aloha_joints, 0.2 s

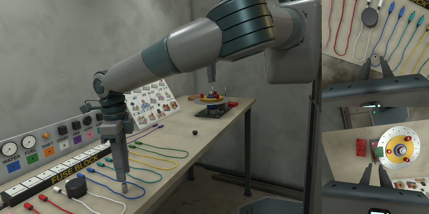R joints 103 69 -102 132 -87 87 -92, 436 -341 184, 0 0 -100, 42 91 0, 26. L joints 94 81 -110 93 -90 73 -149, 495 620 66, 0 0 -100, 32 -95 0, 34. Torso joints 711. Base. Camera 130 1095 394, 42 -88 -24, -91 -41 -9
[1.634, 1.411, -1.916, 1.630, -1.577, 1.282, -2.598, 0.27, 1.795, 1.198, -1.782, 2.311, -1.514, 1.514, -1.601, 0.20, 0.711, 0.000, 0.000, 0.000]

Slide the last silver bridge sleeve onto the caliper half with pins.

[1.626, 1.407, -1.920, 1.625, -1.578, 1.271, -2.598, 0.27, 1.795, 1.198, -1.782, 2.311, -1.514, 1.514, -1.601, 0.20, 0.711, 0.000, 0.000, 0.000]
